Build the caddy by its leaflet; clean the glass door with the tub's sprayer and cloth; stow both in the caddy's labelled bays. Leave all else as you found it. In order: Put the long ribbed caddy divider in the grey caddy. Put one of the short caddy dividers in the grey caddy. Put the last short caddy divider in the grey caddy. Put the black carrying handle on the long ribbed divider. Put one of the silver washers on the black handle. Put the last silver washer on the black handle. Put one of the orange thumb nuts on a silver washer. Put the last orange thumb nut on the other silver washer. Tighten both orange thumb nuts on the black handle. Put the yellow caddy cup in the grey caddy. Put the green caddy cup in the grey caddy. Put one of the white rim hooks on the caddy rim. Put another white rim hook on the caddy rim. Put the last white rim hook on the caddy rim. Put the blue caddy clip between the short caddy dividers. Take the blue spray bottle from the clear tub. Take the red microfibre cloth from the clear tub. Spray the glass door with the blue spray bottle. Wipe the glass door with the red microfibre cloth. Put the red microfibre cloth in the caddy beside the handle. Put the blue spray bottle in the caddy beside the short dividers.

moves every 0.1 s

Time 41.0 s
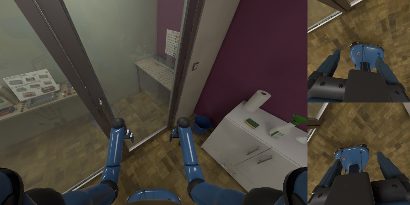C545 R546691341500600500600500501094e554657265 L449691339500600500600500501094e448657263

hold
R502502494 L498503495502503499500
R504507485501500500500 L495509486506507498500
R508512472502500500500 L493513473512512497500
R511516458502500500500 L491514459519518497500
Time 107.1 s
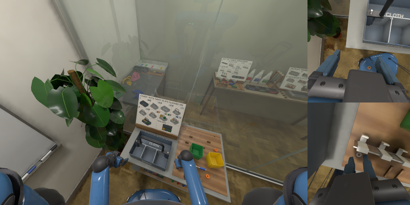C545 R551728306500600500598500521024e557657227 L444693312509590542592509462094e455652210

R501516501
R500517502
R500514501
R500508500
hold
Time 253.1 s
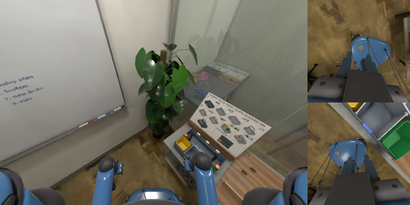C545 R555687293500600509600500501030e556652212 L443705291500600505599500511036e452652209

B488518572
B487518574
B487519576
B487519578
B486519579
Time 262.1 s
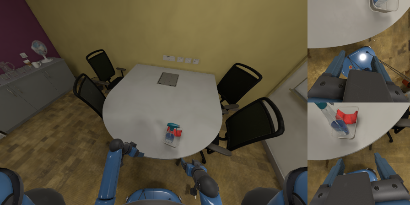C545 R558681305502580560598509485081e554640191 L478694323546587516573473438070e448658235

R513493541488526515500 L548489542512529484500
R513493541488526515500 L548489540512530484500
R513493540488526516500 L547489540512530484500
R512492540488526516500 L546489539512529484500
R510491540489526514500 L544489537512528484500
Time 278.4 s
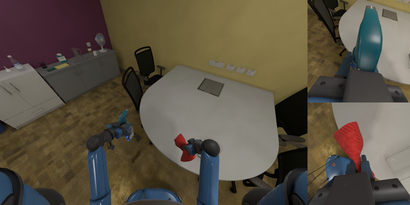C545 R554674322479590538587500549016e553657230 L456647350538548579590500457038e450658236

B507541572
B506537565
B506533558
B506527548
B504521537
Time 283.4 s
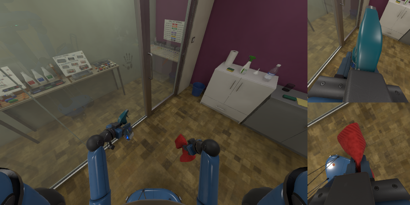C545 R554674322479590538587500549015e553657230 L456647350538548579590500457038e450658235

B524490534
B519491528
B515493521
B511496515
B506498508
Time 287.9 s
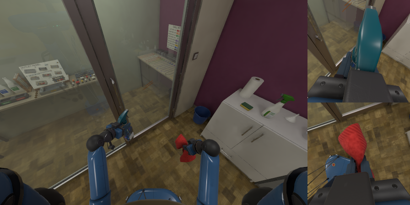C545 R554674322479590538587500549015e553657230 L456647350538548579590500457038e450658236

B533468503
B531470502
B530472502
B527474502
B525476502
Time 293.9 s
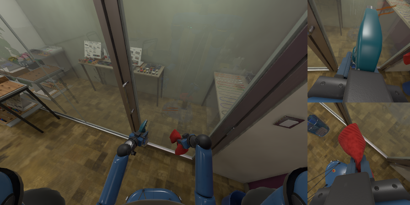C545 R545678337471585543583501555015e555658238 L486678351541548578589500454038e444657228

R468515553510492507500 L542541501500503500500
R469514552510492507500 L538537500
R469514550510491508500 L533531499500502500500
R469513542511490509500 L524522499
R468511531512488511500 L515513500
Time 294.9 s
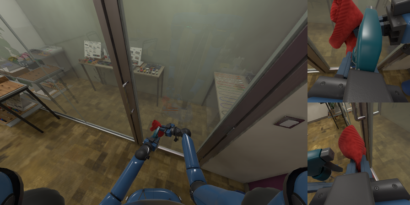C545 R510692370422542547552501586015e556657263 L507699352544548576587500450038e444658237

R485504496502497503500
R491502496
hold
hold
L500499499
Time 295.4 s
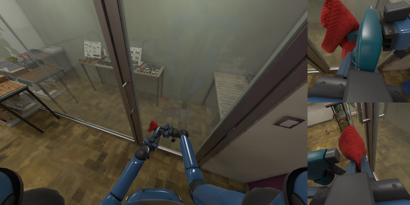C545 R506693369420539546550500587015e555657263 L507698352544548576587500450038e444658238

hold
hold
hold
R496499494
R493499488
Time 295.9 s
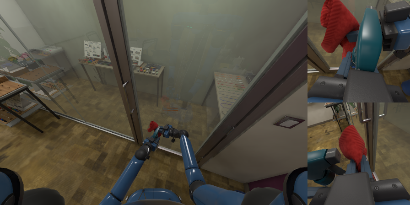C545 R506693368420539546550501587015e555657262 L507699352544548576587500450038e444658237

R492500485
R492500485
R494499490
R498499496500499500500
R502499504
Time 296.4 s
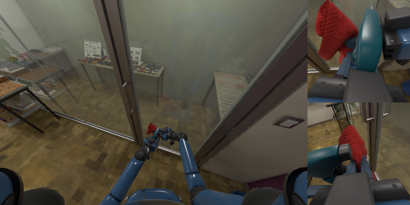C545 R503693363420539546550500587014e555658257 L507698351544547577587500450038e444658237

R506499510
R507499513
R506499511
R501499500
R495499490
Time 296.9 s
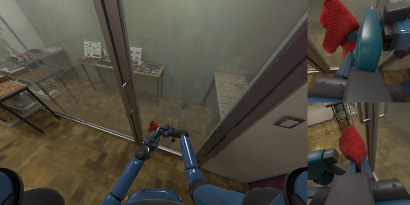C545 R506693368420539546550500587015e555657262 L507699352544548576587500450038e444658237

R491500485
R491499485
R494498490
hold
R502499504
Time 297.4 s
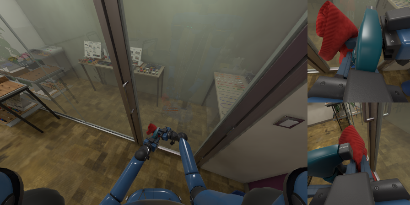C545 R503693363420539546550499587014e555658257 L507698352544547577587500450038e444658237

R506499511
R507499513
R507499512
R505499507
hold
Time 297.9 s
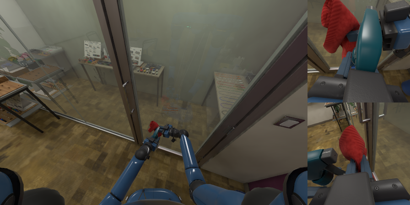C545 R506693369420539546550500587015e555657263 L507699352544548576587500450038e444658237

R500500500
hold
hold
hold
hold
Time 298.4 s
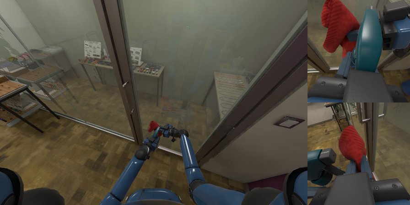C545 R506693369420539546550500587015e555657263 L507699352544548576587500450038e444658237

R510494499
R521487498500500500500 L498497499
R531481499501504500500 L492491499
R537477502502510501500 L483482499500499500500
R534478507503520501500 L471470498
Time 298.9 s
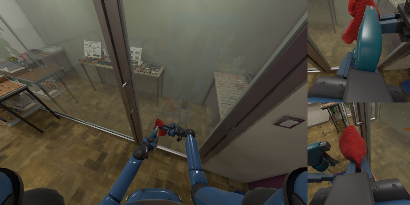C545 R519686369424538552556499583015e557658259 L503695352543548576587500451038e444658235

R528480511504529501500 L462462498501498499500
R526480512505533502500 L457458498501497499500
R525480511506533502500 L457457498
R522483509505528501500 L465464499501498500500
R518487507504522501500 L473472500
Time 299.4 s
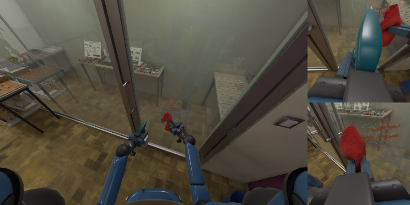C545 R534676376462531587591496541014e556659245 L483674350541548578588500453038e445657227

R516489507504519501500 L477476500
R515490505503519501500 L477477500501499500500
R513490504503518501500 L478478499501498500500
R513490503503516501500 L478478499
R513490503503516501500 L479478499500499500500
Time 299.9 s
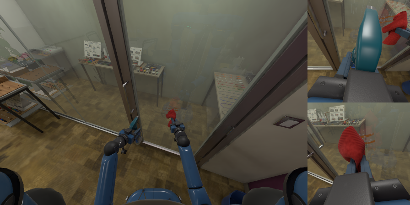C545 R541670378492526596600496509014e556659242 L470662350539548578589500455038e448657227

R515490504503518501500 L479478500500499500500
R518489506503520502500 L476476500501498500500
R521487507503522502500 L474474499
R520488513503519501500 L477477499500499500500
R517492521502512500500 L483483499
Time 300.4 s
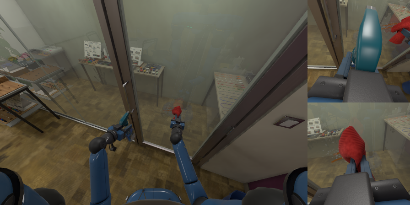C545 R550664383525521594597499474014e555659250 L457650349538548579590500457038e451658233

R513496524501506500500 L491490500
R509499522 L498496500501499500500
R506499517
R505499511 L501499499
R503499506
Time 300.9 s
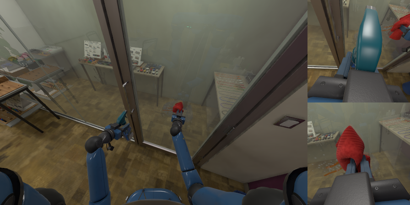C545 R555664393530520593595500469014e553657260 L455647349537548580591500458038e450658234

R501499502500501500500
hold
hold
hold
R489501504
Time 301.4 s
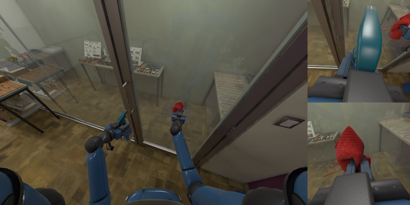C545 R555663394531520593595499469014e553657261 L455647349537548580591500458038e451658234

R468504512
R454509517
R452517517
R454521515
R455522514
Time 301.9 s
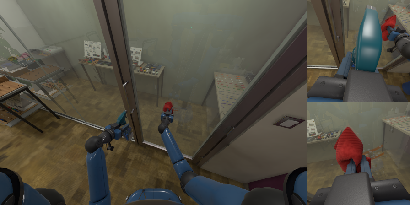C545 R533670401531520593595499468014e545654273 L455647349537548580591500458038e451658234

R458525514
R460532513
R482526504
R519509491
R545494484
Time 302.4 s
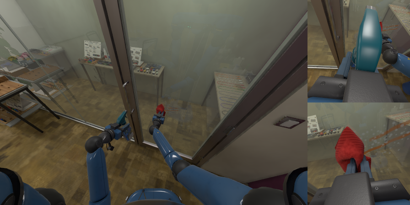C545 R522682404531520593595499469014e539650280 L455648349537548580591500458038e451658234

R551483484
R550478486
R547478487501501500500
R544474489
R541467491
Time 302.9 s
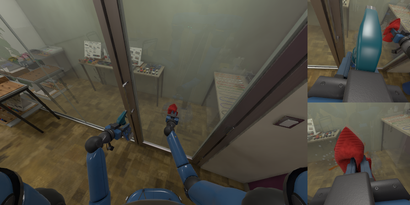C545 R548671398530520593595500469014e550656266 L455647349537548580591500458038e450658235

R519473498
R483491511
R458506519 L500499500
R451516519
R452522518
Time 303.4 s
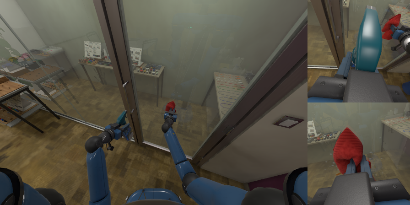C545 R539668402531519593595500468014e547655272 L455647349537548580591500458038e450658235

R453523517
R455526516
R458532514
R480526505
R517510493
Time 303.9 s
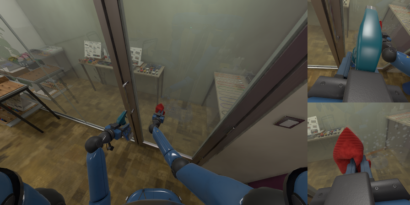C545 R520682407531519593595500468014e536647285 L455647349537548580591500458038e451658235

R542495485
R549483484
R549478486
R547477488
R544473489
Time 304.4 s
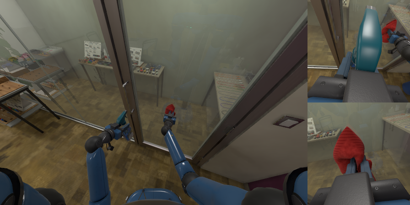C545 R543675400530520593595500469014e548655270 L454647349537548580591500458038e450658235

R542467491
R520473500
R484490513
R459505521
R451516522
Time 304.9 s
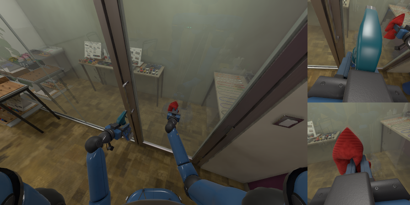C545 R545666401531519593595500468014e549655270 L454647349537548580591500458038e450658236

R452522520
R453523519
R455526517
R458532515
R480527507
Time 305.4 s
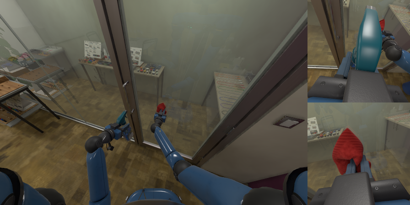C545 R521680408531519593595500468014e537648285 L455647349537548580591500458038e451658235

R517509493
R543494485
R550483485
R548478486
R547477488
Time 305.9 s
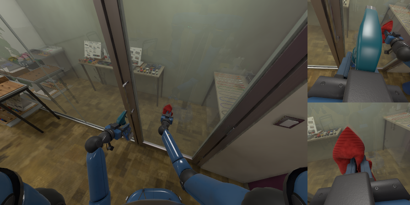C545 R538677402530520593595500469014e546654273 L454647349537548580591500458038e450658235

R545474490
R542467492
R520473500
R484489513
R459505522
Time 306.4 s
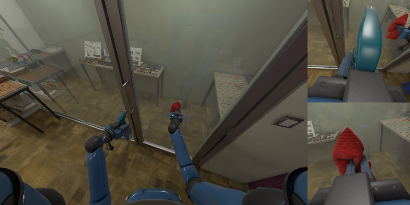C545 R550665399531520593595500469014e551656268 L455647349537548580591500458038e450658236

R452516522
R452522521
R453523520
R455526518
R458532516
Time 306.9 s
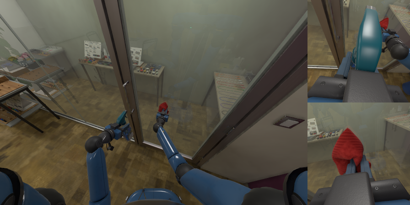C545 R525676407531519593595500468014e540650281 L455647349537548580591500458038e451658235

R480526507
R518509493
R543495486
R549483485
R549477486
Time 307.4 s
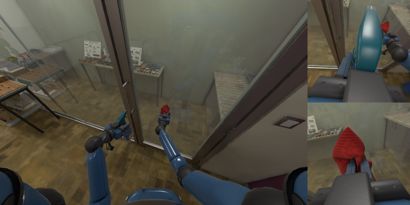C545 R534680403531520593595500469014e544653275 L455647349537548580591500458038e451658235

R548477488
R545474490
R542467492
R520473501
R485490513
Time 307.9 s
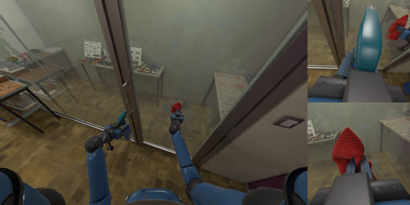C545 R554666398530520593595500469014e552657265 L455647349537548580591500458038e451658235

R460505522
R451516523
R451521521
R453523520
R455526518
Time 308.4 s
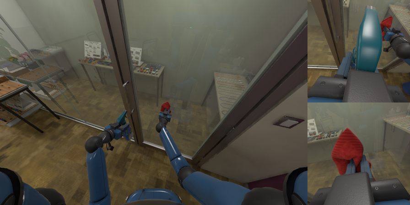C545 R530673405531519593595500468014e543652278 L455647349537548580591500458038e451658235

R458532516
R480526507
R518509493
R543495486
R550483485
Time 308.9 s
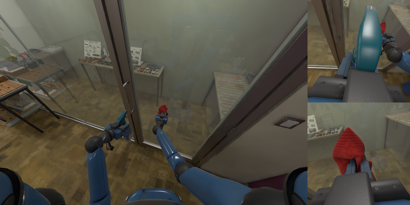C545 R529682405531520593595500469014e542651278 L455648349537548580591500458038e451658234

R548477486
R547477488
R545474490
R542467492
R532471496
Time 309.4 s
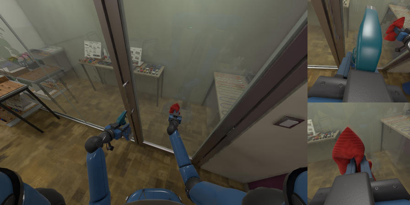C545 R553668398530520593595500469014e552657265 L455647349537548580591500458038e451658235

R517485500
hold
hold
hold
R498500494
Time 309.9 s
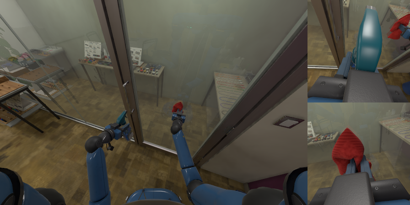C545 R556664397531520593595500469014e553657264 L455647349537548580591500458038e451658235

R496500485
R491502470498499500500
R488502455495496500500
R491505447488491499500
R495507445482486498500
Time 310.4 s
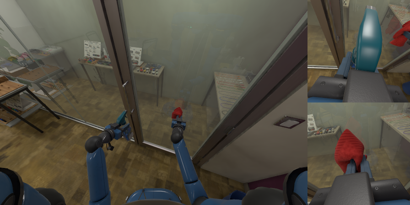C545 R552666377525529593597496475014e556659245 L455647349537548580591500458038e451658234

R498509447478482498500
R499510450476481498500
R499511451475480498490
R500511449475479498500
R500510448475479498500
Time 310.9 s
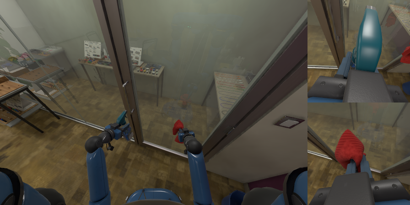C545 R552671349496565575599490514013e556657229 L455647349537548580591500458038e450658234

R500509447475479498500
R501507451477481499500
R501506459480484499500
R501505471485489499500
R501504481490493499500
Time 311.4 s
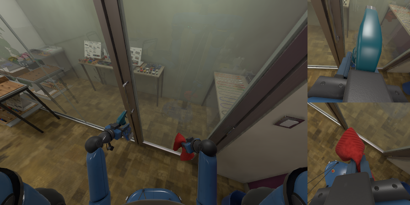C545 R553674326480588543589498545013e553657230 L455647349537548580591500458038e451658235

R501502491495496500500
R501500497
hold
R500499499500499500500
hold
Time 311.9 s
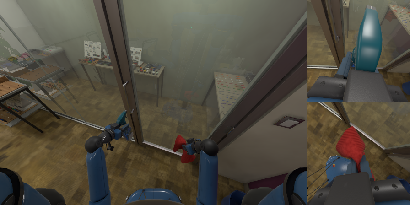C545 R553674323479590539588500548013e553657230 L455647349537548580591500458038e451658235

hold
hold
hold
hold
R500500500
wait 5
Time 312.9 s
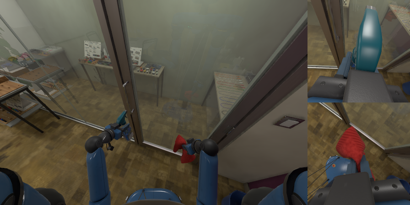C545 R553675323479590539588500548013e553657230 L455647349537548580591500458038e451658235

B500504501
B501510503
B502516504
B502521505
B503526507
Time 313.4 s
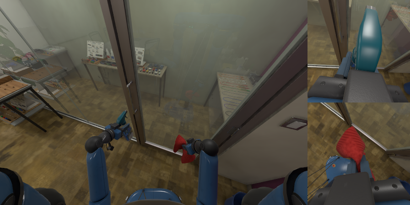C545 R553675323479590539588500548013e554657230 L454647349537548580591500458038e451658234

B504531508
B504536509
B504541510
B505546512
B505550513
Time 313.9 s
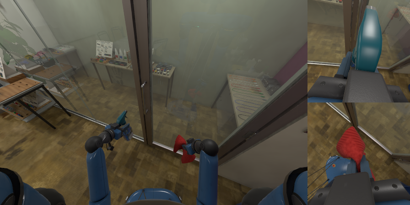C545 R553675324479590539588500548013e555657230 L454647349537548580591500458038e453658235

B505553514
B506556514
R499499499500499500500 B507559515
B507561516
B506562516
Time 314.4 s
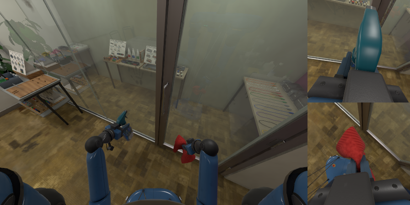C545 R553675323479590538588500548013e556657229 L454647349537548580591500458038e454658234

B506563516
B507564517
B507565517
B506564516
R500500500 B506563516
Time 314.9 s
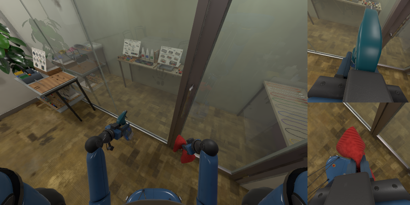C545 R553675323479590538588500548013e557657229 L455648349537548580591500458038e454658234

B507561516
B507560516
B506557515
B505554514
B505550513
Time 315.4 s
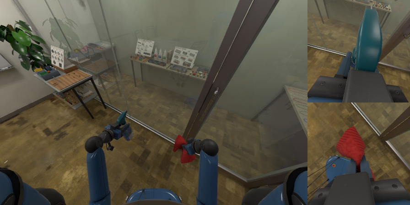C545 R553675323479590538588500548013e557657229 L455648349537548580591500458038e454658234

B505547512
B505542511
B504538510
B504533508
B503528507
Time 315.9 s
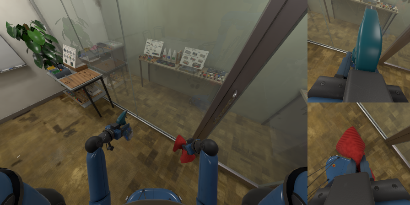C545 R553675323479590538588500548013e556657230 L455648349537548580591500458038e453658234

B503522506
B502516504
B501511503
hold
B501502500
